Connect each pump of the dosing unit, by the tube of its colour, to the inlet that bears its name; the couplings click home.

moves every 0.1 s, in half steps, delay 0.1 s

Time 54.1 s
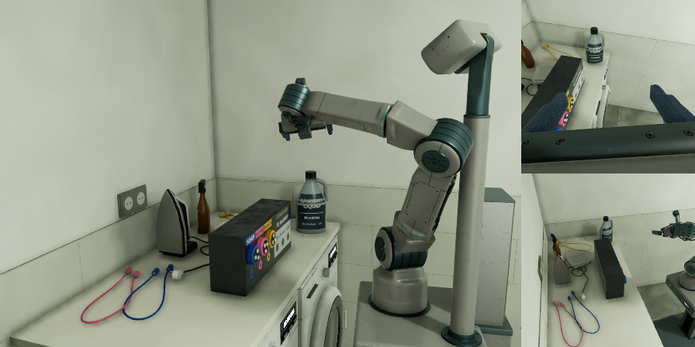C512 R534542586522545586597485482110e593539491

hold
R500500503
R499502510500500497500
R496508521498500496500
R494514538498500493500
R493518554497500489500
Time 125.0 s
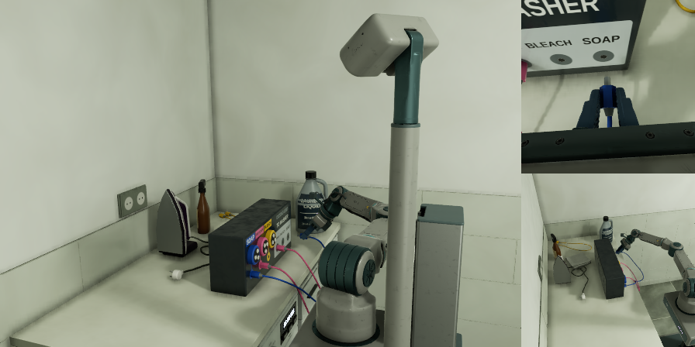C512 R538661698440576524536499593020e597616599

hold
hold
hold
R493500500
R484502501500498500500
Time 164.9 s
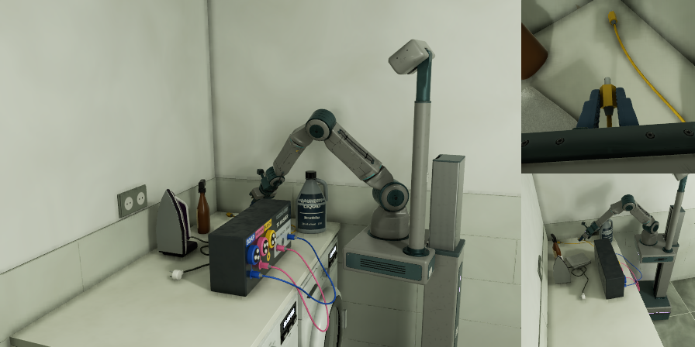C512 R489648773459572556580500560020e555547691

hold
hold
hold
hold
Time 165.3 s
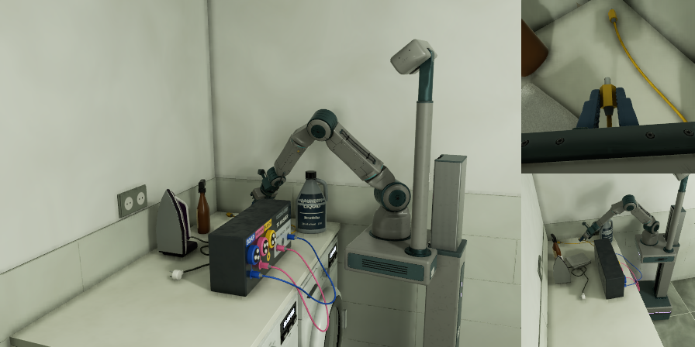C512 R489648773459572556580500560020e556547689

hold
hold
hold
B498500500
B489500501
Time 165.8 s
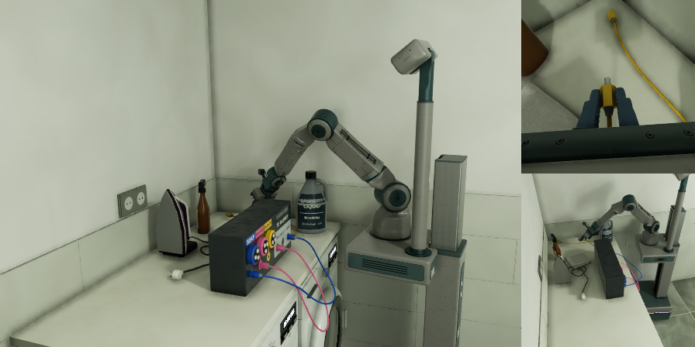C512 R489648773459572556580500560020e556547690

B473500503
B458500506
B450500508
B452499508
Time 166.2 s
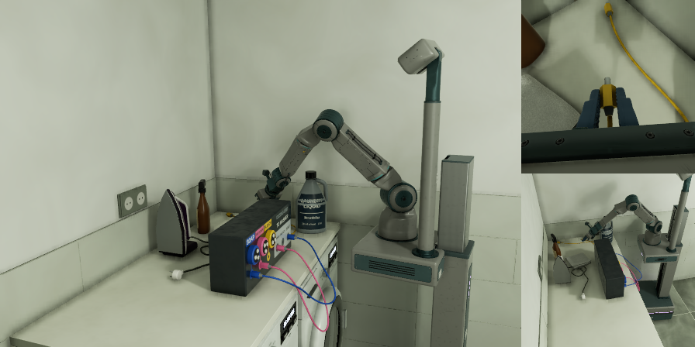C512 R496648768459572555580500560020e564547685

B464500506
B482500502
hold
hold
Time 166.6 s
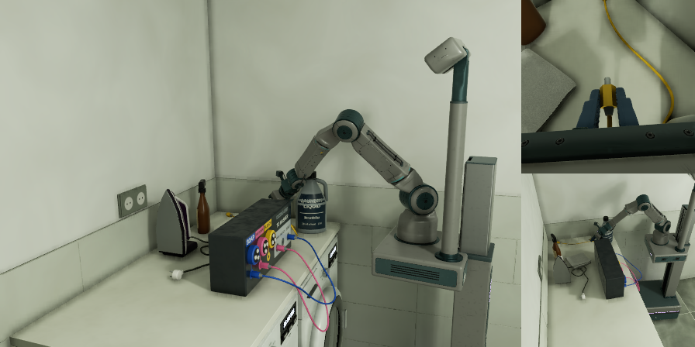C512 R509647757457572555579500561020e577547676

hold
hold
hold
hold
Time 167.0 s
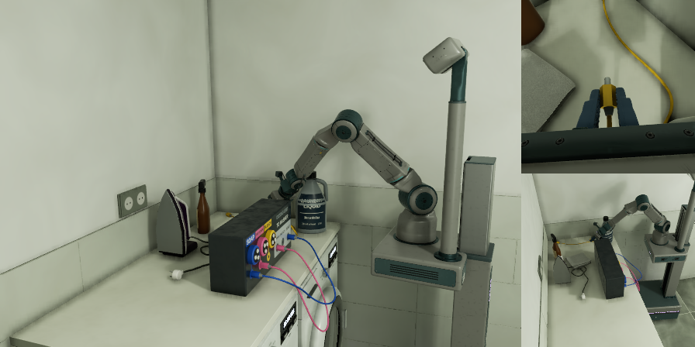C512 R508648758457572555579500561020e576547676

hold
R508488497500502500500
R514476496499504498500
R529454489496510498500
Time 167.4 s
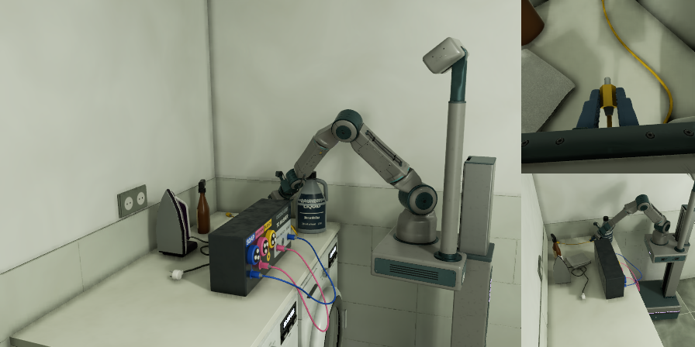C512 R508648758458572555579500561020e577547676

R542440483495512496500
R556436472495508496500
R568444462494500494500
R580466450494490494500
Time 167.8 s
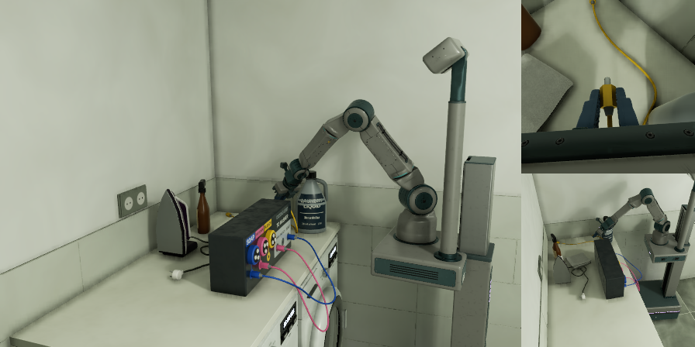C512 R516637755463574556583500556020e589537678

R586484441495480496500
R589500435495472496500
R589506432495470496500
R581512433495472496500
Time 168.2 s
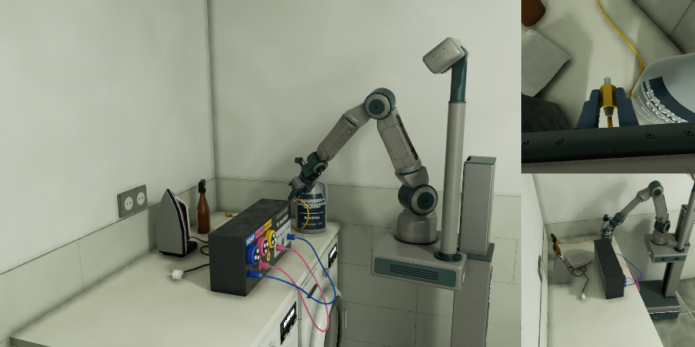C512 R532632744459577548576500565020e608527676

R568516431498476497500
R542524424498480497500
R518532413498484497500e500508436
R495540406498488497500
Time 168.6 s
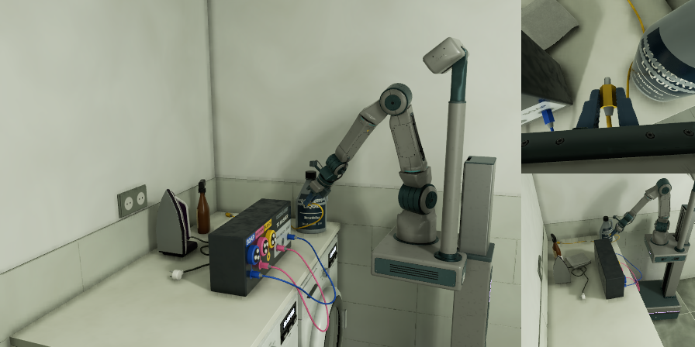C512 R545635730453579539563500577020e618524667

R476544406498490497500
R468546404499490498500
R466546405500490500500
R467544410501488506500
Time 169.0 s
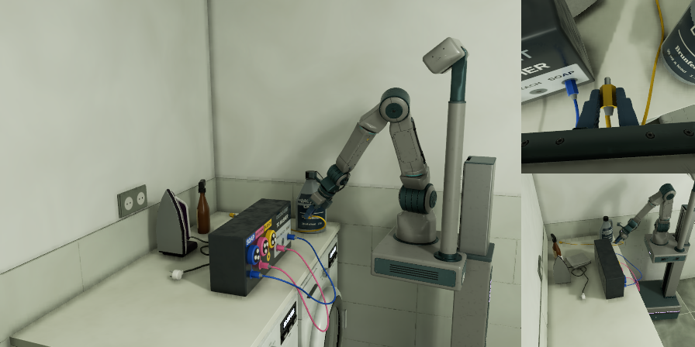C512 R542643711451580534557500582020e612529651

R464542416505484511500
R463540426508480516500
R462538436512478519500
R465536449510480520500e480628371
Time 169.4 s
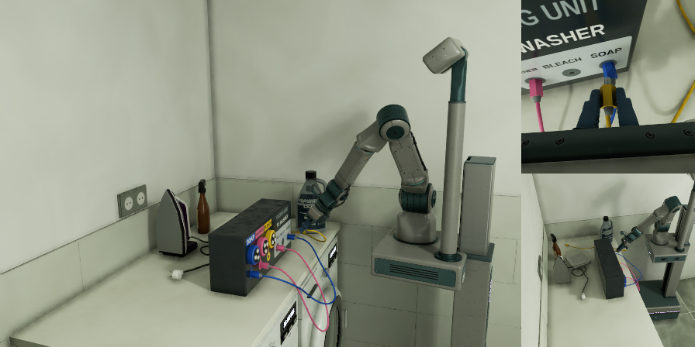C512 R535651695444577532549500587020e605543627

R472536459508482516500e487628390
R480530472505490511500e493600424
R489520486503496505500e498562459
R495510496e498530482
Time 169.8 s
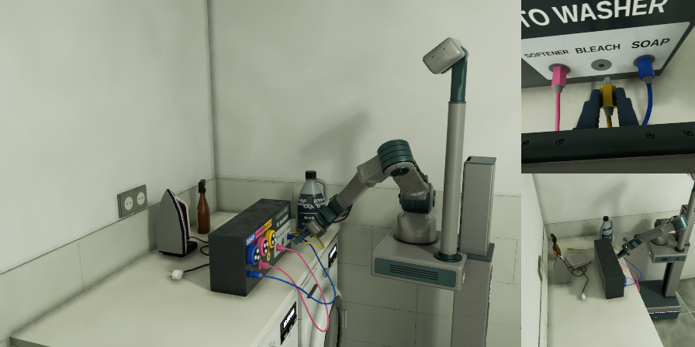C512 R528659684431567528537499593020e602567606

hold
hold
hold
hold
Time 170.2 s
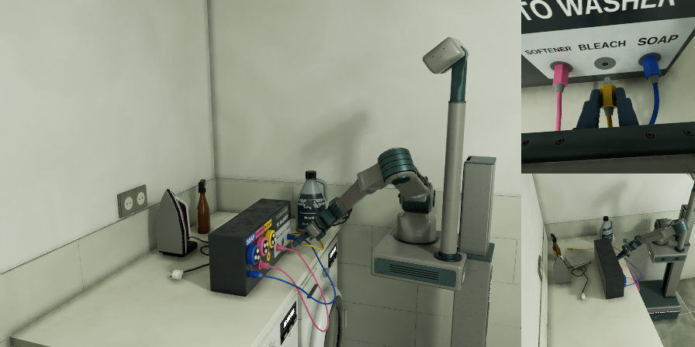C512 R528660683431566528536499593020e601571603

R490500504500498500500
R482498505
R474498507
R473498510
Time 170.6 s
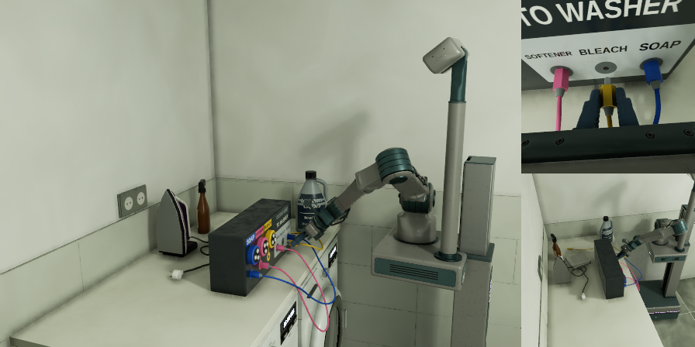C512 R525660684430566527536499593020e600571604

R474500512
R476500508
R484500505
R487500506499500503500
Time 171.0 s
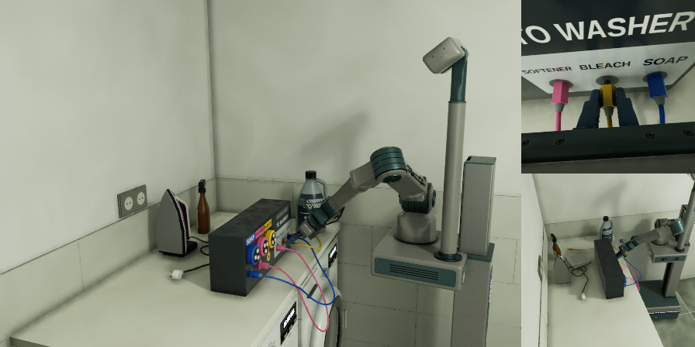C512 R521660686431567527536499593020e596570607

hold
hold
R481502507501500502500
R469506510502500503500
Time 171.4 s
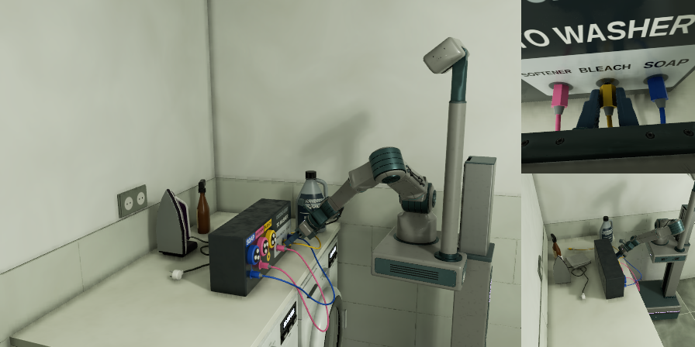C512 R520660686430566527535499594020e595571607

R467506511
R472508508
R472508508500500504500
hold
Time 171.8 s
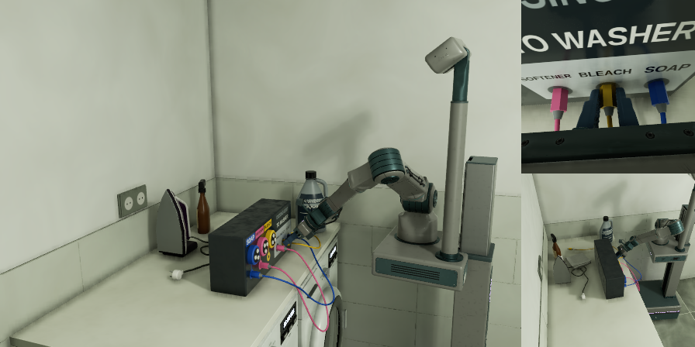C512 R519660687430566527535499594020e594571608

hold
hold
hold
hold
R483504503501500502500
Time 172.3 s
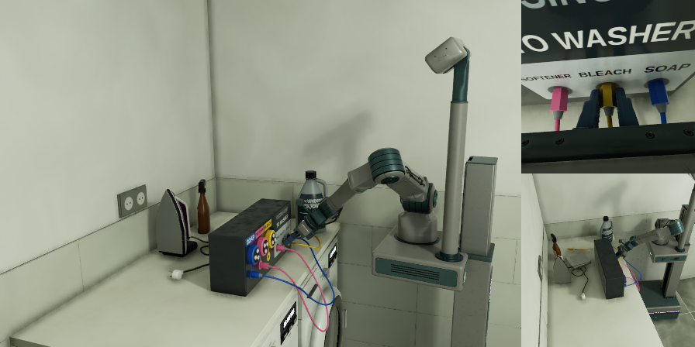C512 R519660687430566527535499594020e594572608

R493500500500500500500
R499500498
R502498499
R502498499500500500500
